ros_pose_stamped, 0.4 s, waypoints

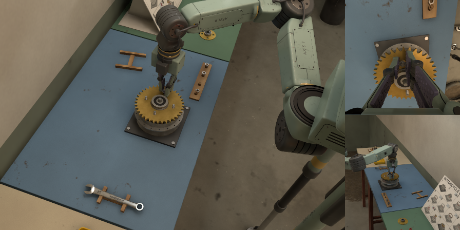R 635 -44 108, 0 0 -100, -100 -2 0, 12. Base. Camera 337 621 903, 23 -57 -79, -89 -46 8
pose: {position: {x: 0.6348, y: -0.0444, z: 0.1082}, orientation: {x: 0.714, y: -0.700, z: 0.000, w: 0.000}}
gripper: {position: 0.0122}
base: {forward: 0.0000, left: 0.0000, turn_left: 0.000}

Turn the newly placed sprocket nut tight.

pose: {position: {x: 0.6384, y: -0.0426, z: 0.1082}, orientation: {x: 0.933, y: -0.359, z: -0.001, w: 0.000}}
gripper: {position: 0.0272}
base: {forward: 0.0001, left: 0.0000, turn_left: 0.000}
